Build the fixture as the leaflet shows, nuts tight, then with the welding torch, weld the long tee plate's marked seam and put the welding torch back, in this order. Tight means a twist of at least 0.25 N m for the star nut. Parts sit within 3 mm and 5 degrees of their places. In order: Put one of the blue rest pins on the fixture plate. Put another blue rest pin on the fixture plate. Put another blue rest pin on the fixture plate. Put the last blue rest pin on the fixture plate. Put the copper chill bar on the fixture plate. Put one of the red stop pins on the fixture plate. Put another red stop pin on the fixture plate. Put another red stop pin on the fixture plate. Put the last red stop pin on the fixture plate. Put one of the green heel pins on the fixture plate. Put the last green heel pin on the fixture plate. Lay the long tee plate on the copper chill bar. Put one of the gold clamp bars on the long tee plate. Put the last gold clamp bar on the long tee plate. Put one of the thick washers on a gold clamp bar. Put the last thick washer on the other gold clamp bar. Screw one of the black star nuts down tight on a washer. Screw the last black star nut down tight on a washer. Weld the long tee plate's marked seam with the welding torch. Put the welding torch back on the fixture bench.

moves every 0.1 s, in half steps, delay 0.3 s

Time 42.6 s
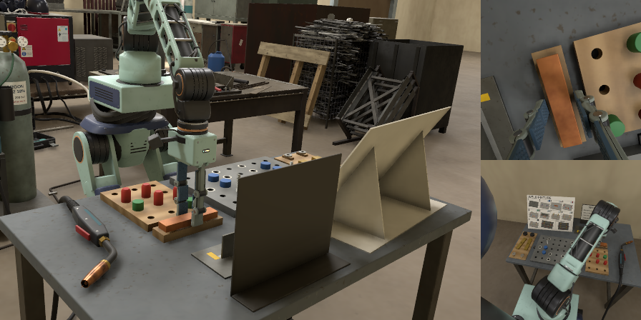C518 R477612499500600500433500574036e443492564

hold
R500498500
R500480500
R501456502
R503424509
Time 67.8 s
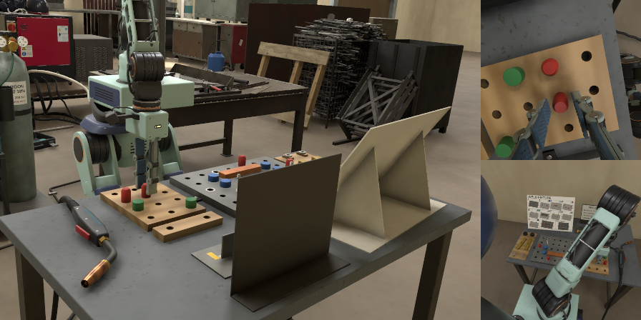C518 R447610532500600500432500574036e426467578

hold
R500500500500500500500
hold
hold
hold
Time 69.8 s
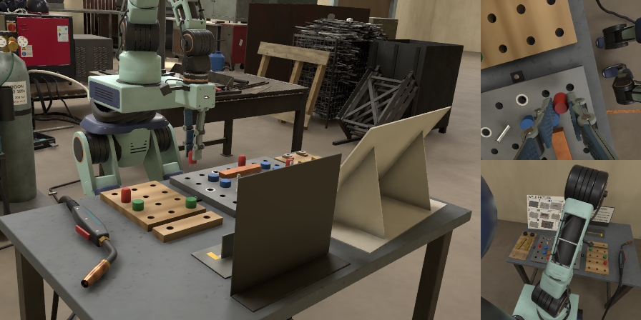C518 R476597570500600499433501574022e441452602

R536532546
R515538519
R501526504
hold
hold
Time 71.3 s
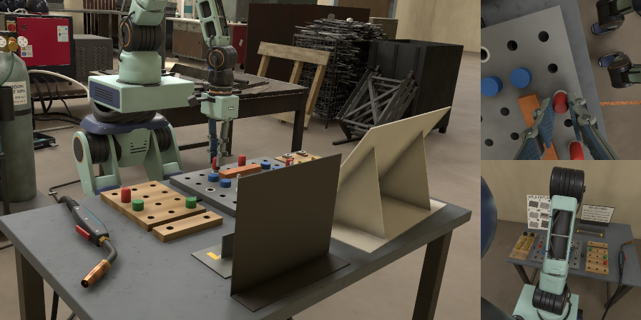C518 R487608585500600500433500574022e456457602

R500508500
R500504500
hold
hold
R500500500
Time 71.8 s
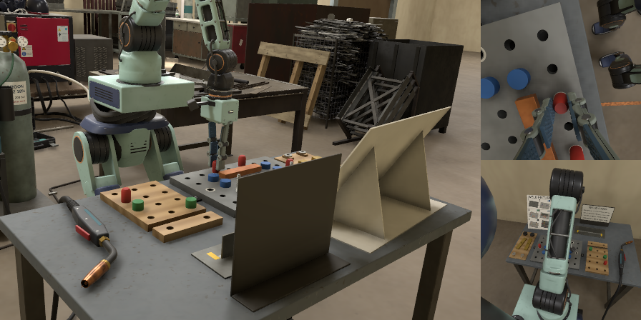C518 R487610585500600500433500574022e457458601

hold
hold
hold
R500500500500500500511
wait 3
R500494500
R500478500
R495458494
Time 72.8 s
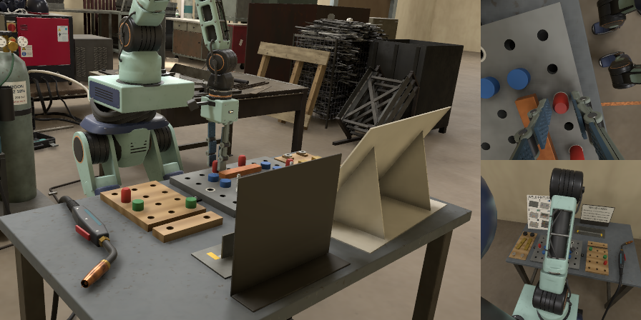C518 R488610585500600500433500574033e457458601

R485436481
R470430462500500500503
R450454437
R435486423
R428500412
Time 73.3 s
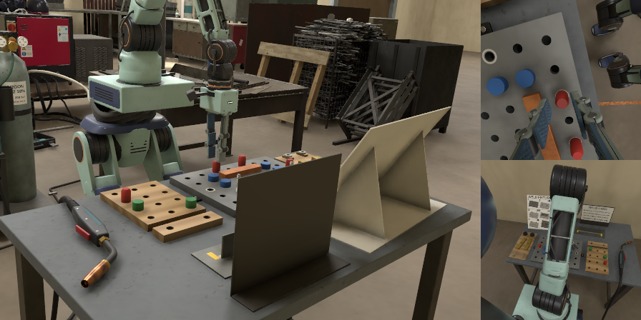C518 R484597580501600499433501574035e446451606

R429500415
R427500414
R427500414
R428500412
R429500415
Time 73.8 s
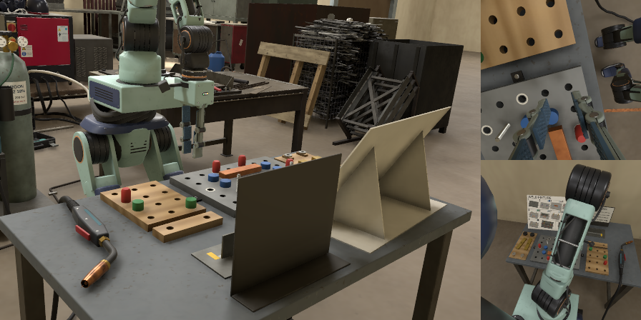C518 R468595560501600500433501574036e433453598

R430500413
R429500415
R431506417
R440514428
R462530453
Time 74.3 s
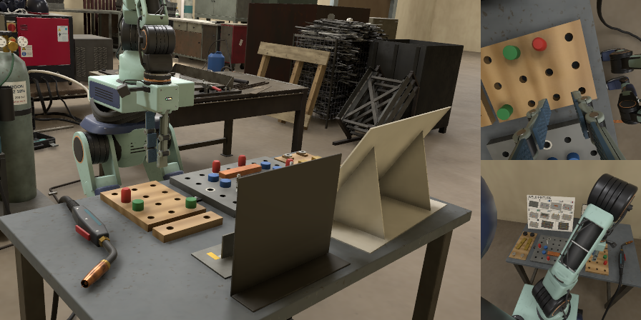C518 R448595536501600500433500574036e422459587

R483534480
R497520495
R500506500
hold
hold
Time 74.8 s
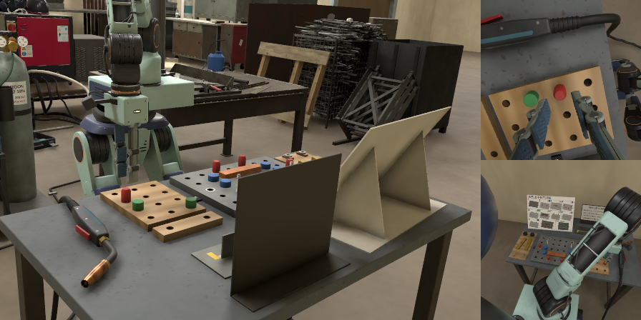C518 R437601523500600500433500574036e418465579

R501512498
R501526498
R500536500
R500536500
R500528500
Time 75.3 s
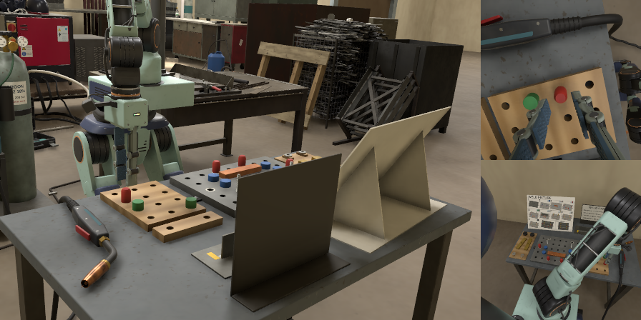C518 R437603523500600499433501574036e418467578

R500518500
hold
R498502499
R498500499500500500464
hold
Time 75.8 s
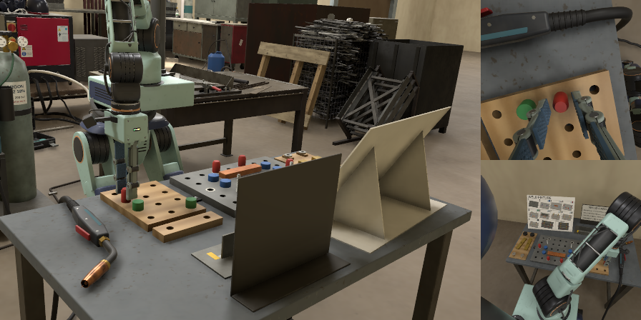C518 R437610523500600499433501574036e419470575

hold
hold
hold
hold
R500496500
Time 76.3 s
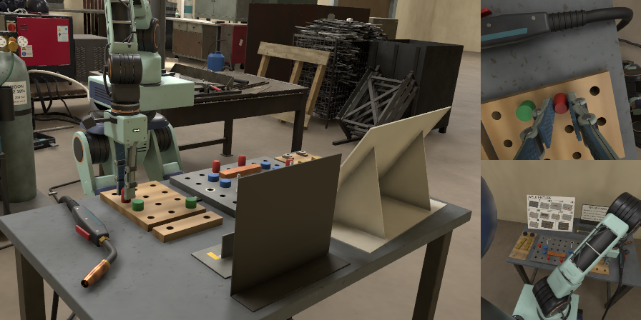C518 R437610523500600499433501574022e419471575

R500480500
R506460502
R525442514
R550438527
R575460541
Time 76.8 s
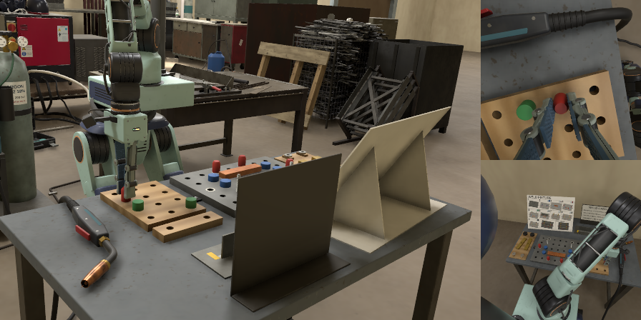C518 R437606523500600499433501574022e418468577

R590488549
R595500551
R597500552502500501500
R597500552
R595502551
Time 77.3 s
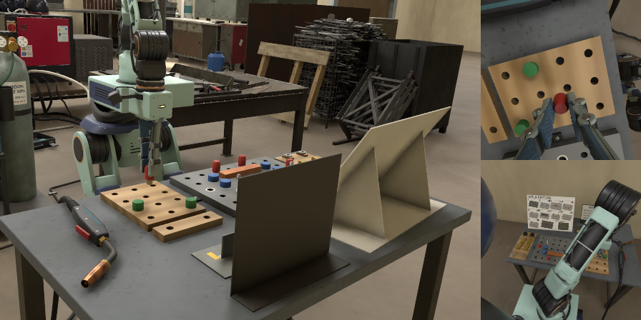C518 R455597533500600499433501574022e429461585

R594508550
R583518543
R554530528
R521536513
R503526503
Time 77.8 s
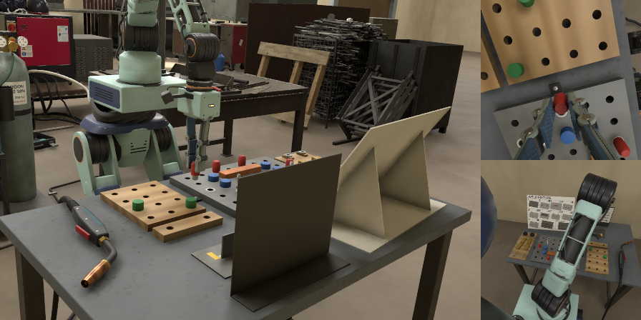C518 R483599548499600500433500574022e444462588

hold
hold
R500498500
hold
R500504500
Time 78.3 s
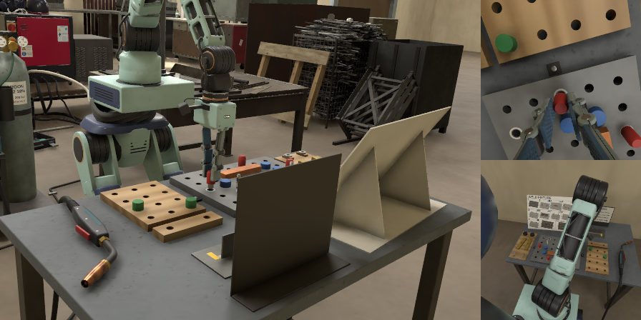C518 R486605549500600500433500574022e447464586

R500508500
R500510500
R500512500
R500512500
R500510500
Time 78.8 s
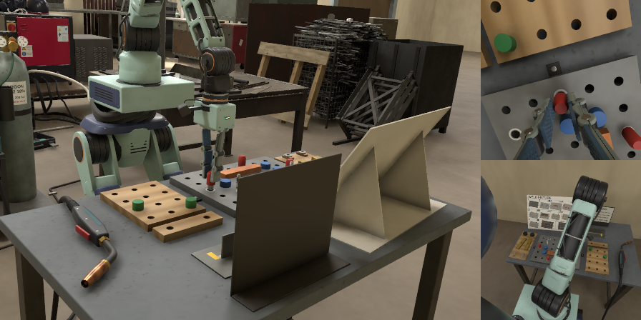C518 R486606549500600500433500574022e447465585

R500510500
R498510499
R498508499
R500502500
hold
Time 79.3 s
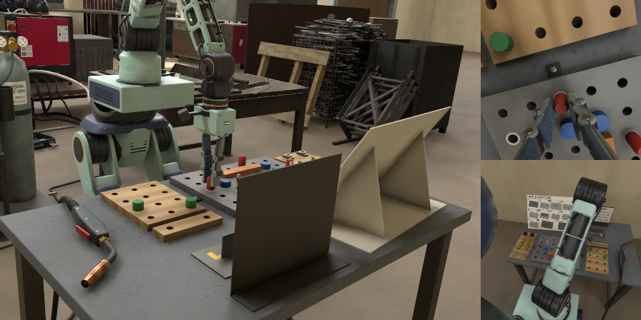C518 R486609549500600500433500574022e449467584

hold
R500500500
hold
hold
hold
R500500500500500500511
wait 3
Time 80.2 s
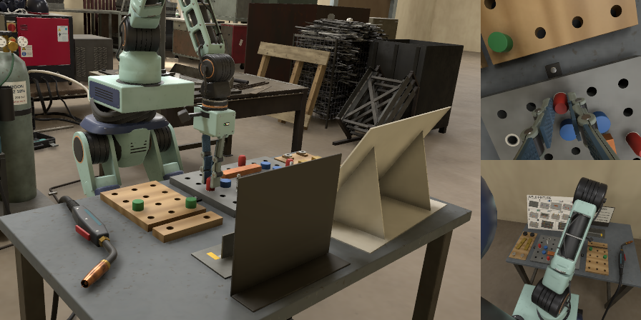C518 R486609549500600500433500574023e449467584

R500498500
R500482500500506500500
R499462498500514500500
R493448481500522500500
R486446456500530500505
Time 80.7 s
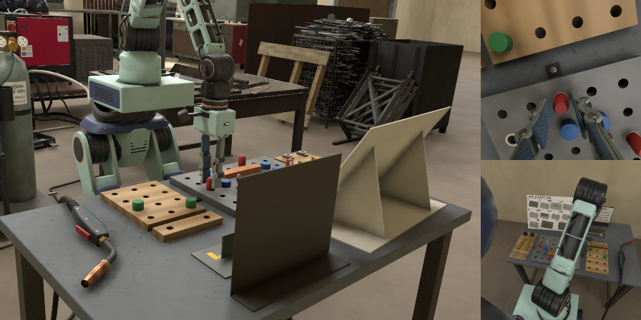C518 R486608549500600500434500575033e448466585

R475464428500534500500
R467488407500534500500
R465506400500534500500
R466514409500530500500
R480528442500518500500
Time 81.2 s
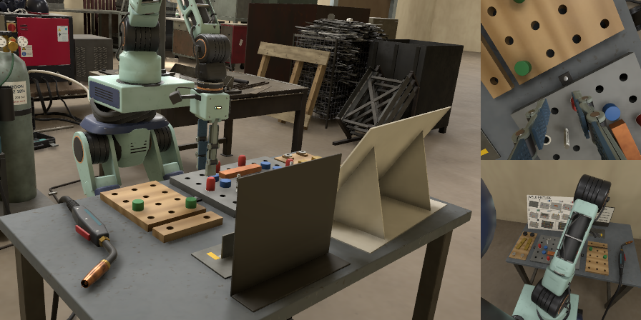C518 R481598535500600499456500590038e443465584

R490536472
R498524491
R501508498
R501500502498500499500
hold
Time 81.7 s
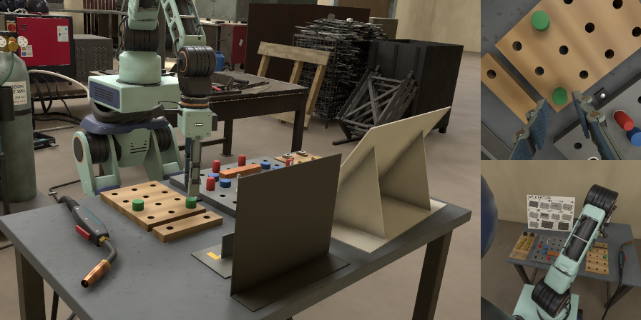C518 R476604521500600500470500595038e443473576

R500502500
R500512500
R499522502
R501528502
R502528501
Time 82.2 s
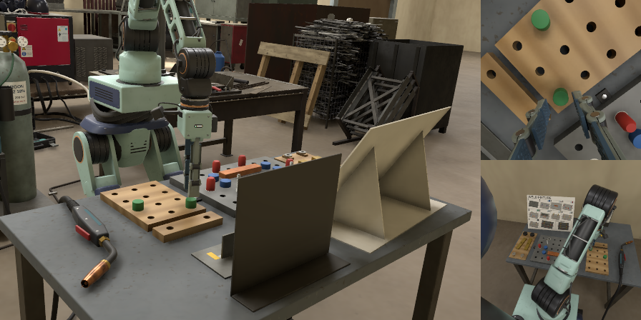C518 R476605521500600500470500595038e443474576

R501524498
R500516500
R500506500
hold
R498500499500500500462
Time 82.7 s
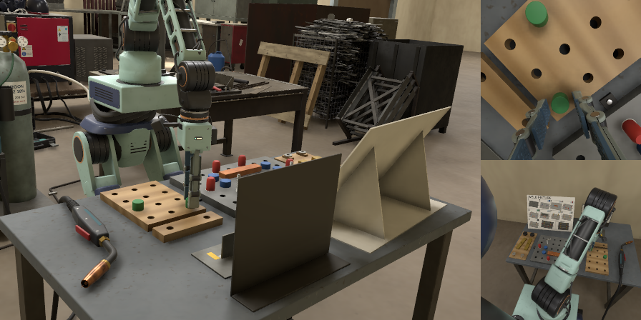C518 R476612521500600500470500595038e444477573

hold
hold
hold
hold
hold
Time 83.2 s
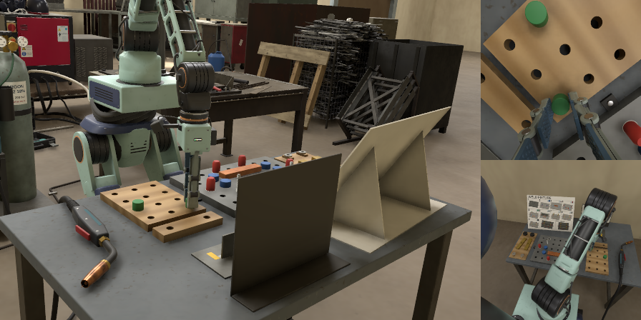C518 R476612521500600500470500595025e444477573

R500496500
R500480500
R501458502
R510430509
R524410518
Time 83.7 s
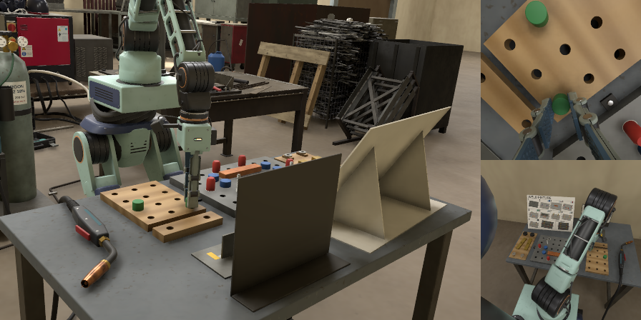C518 R476610521500600500470500595024e444476574

R547420533
R567440547
R582470555
R590488562
R590500562
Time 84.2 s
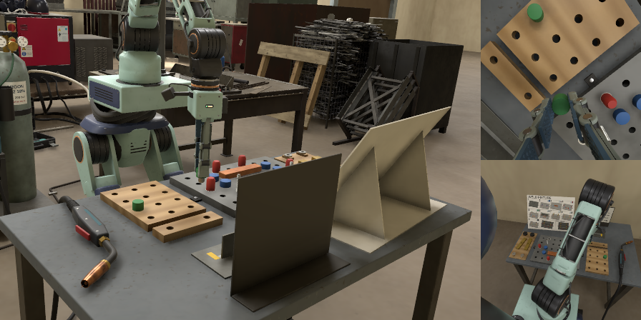C518 R485591528500600499470501595024e445466584

R592500563
R590500564
R590500564
R590500564
R592498564
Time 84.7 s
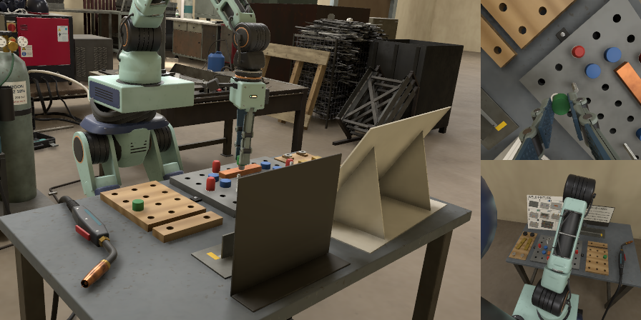C518 R510590545500600499470500596024e457465591

R592498563
R588502561
R588512561
R581526557
R562548543
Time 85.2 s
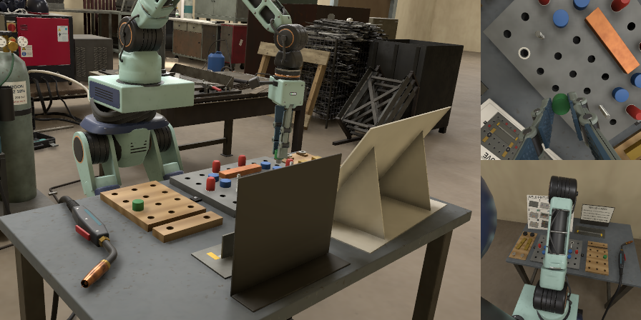C518 R534590563500600500470500595024e471469598

R542564529
R521564513
R507548504
R500526500
hold
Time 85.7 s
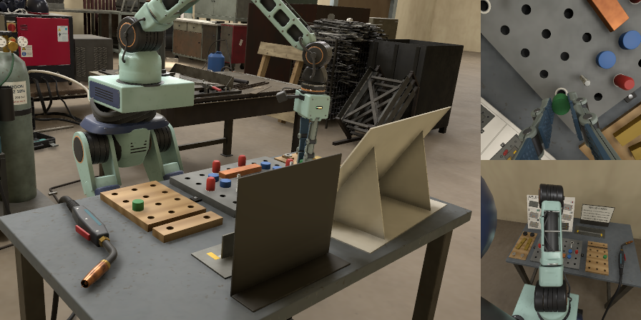C518 R549603573500600500470500595024e483480600

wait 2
R500500500
R500504500
R498510499
R498512499
R498512499
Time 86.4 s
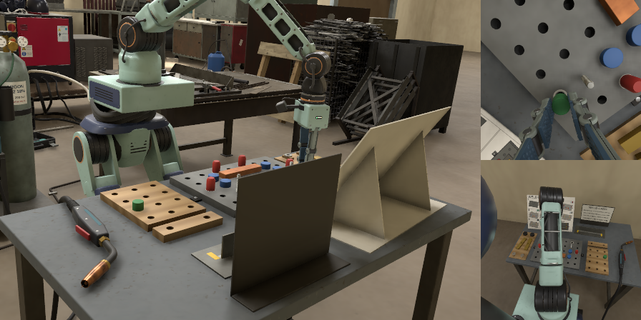C518 R549607573500600500470500595024e484482599

R500510500
R500510500
R500510500
R500510500
R500508500
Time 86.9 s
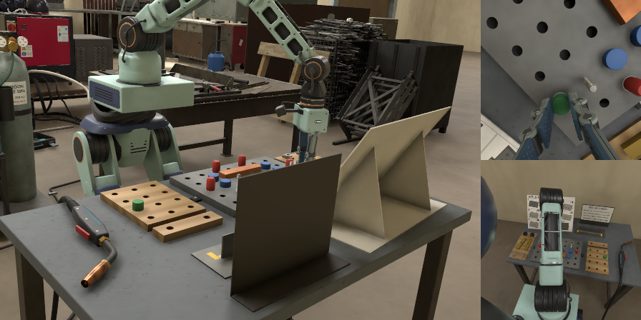C518 R549610573500600500470500595024e485484599

R500504500
R500504500
hold
hold
R500500500
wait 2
R500500500
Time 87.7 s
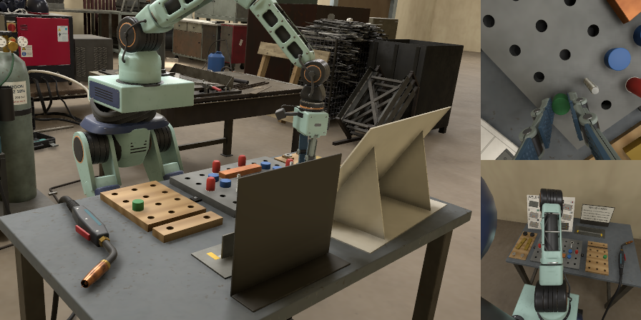C518 R549611573500600500470500595024e486485598

R500500500500500500511
hold
hold
hold
R500496500
R500480500
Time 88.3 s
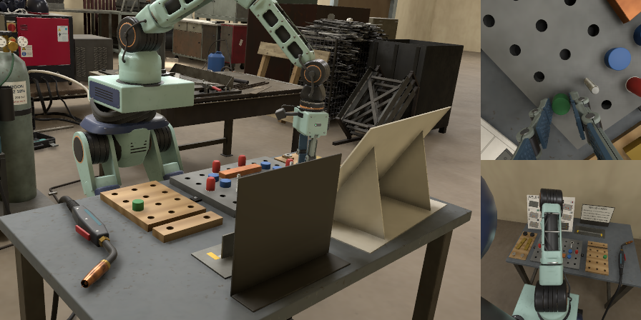C518 R549611573500600500470500595036e486485598

R496458499
R486432492
R468422482500500500503
R439440465
R418466453
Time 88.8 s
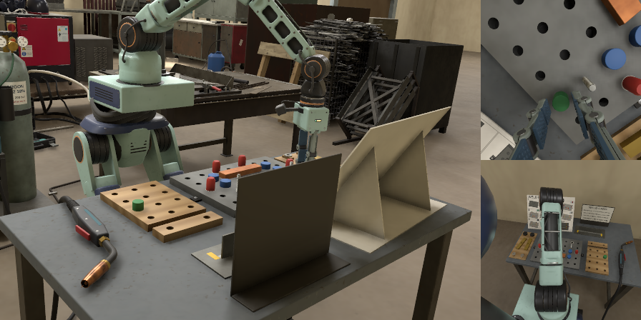C518 R548605573500600500470501595036e482479599

R408488446
R409498446
R406500445
R406500445
R406500445
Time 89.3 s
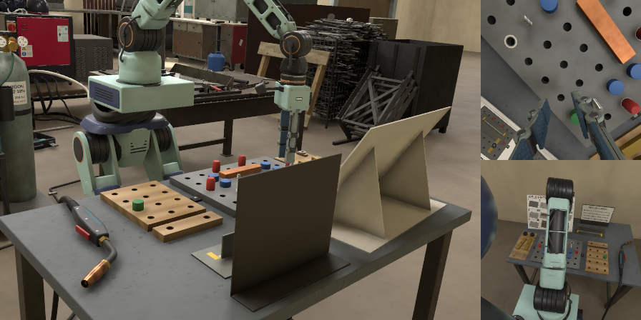C518 R529594562501600499470501595039e467468596

R406500445
R406500445
R407500448
R407500448
R408498446
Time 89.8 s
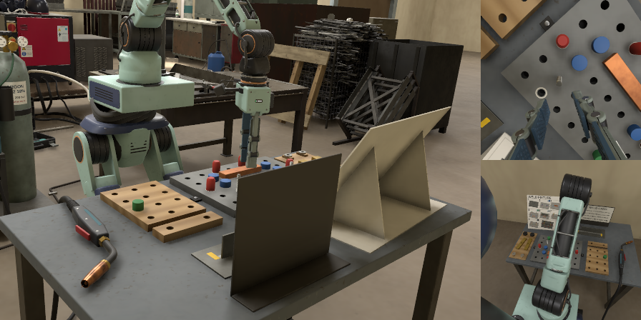C518 R501594545501600500470501595039e453464590

R406500445
R406500445
R406500445
R408500446
R408500446
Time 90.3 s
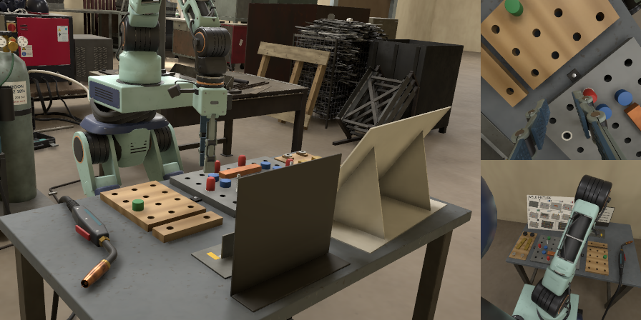C518 R478594532501600500470500595039e440463584

R411506449
R418526453
R434544462
R464548479
R486540492
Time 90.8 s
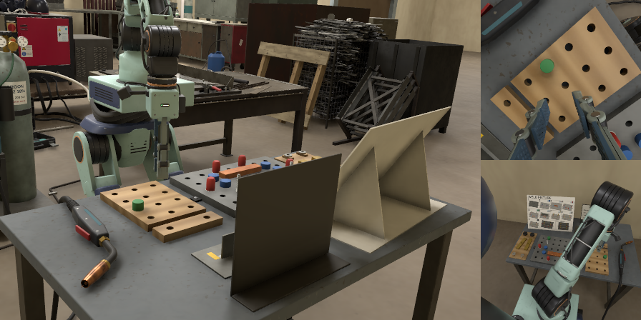C518 R453595517500600500470500595039e427467578

R498522499
hold
hold
hold
R502510499
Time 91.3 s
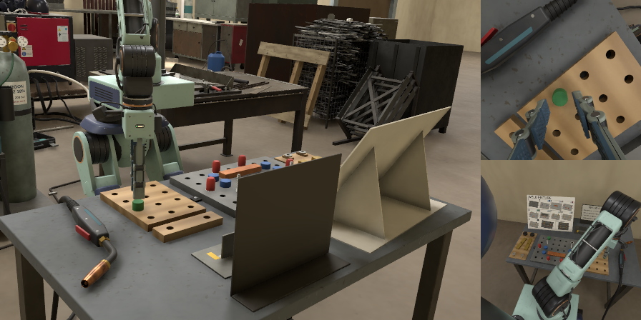C518 R446604513500600500470500595039e426473573

R503522497
R501530498
R500530500
R500522500
R500514500
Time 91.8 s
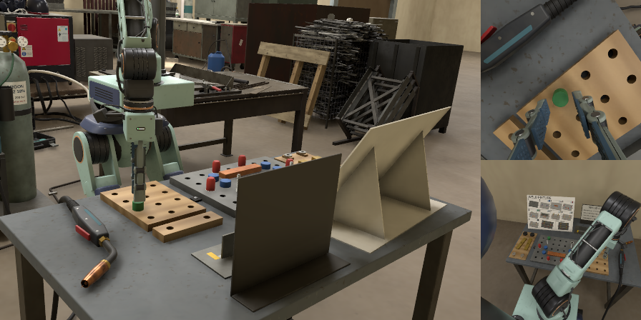C518 R446607513500600500470500595039e426475571

R500506500
R500502500
R500500500500500500461
hold
hold
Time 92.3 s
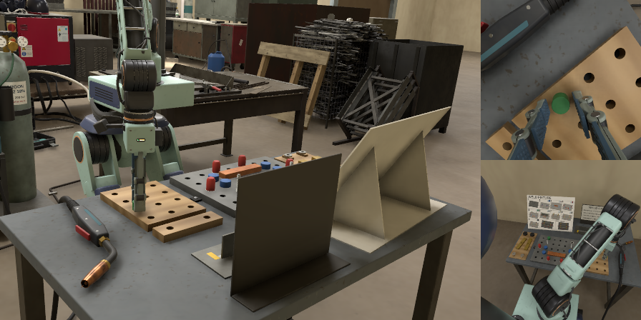C518 R446612513500600500470500595039e427477570

hold
hold
hold
R500496500
R500478500
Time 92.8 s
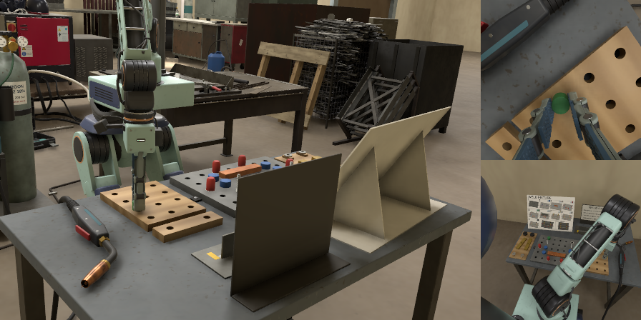C518 R446612513500600500470500595025e427477570

R504458501
R528444512
R560444524
R588462534
R599488540
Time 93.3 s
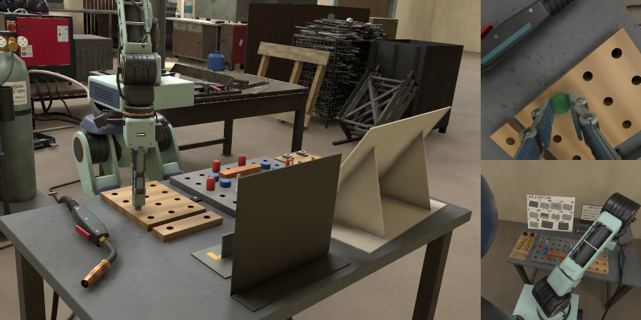C518 R447606513500600499470501596024e427472573

R604500543500500500500
R604500543
R607500542
R607500542
R605500541
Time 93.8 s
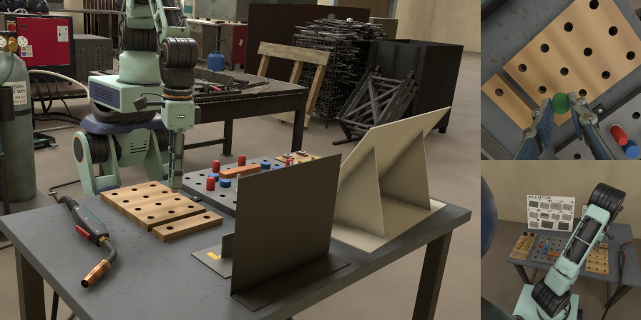C518 R472599523500600499470501596024e441469579

R607500542
R605506541
R593514538
R562528524
R526536510
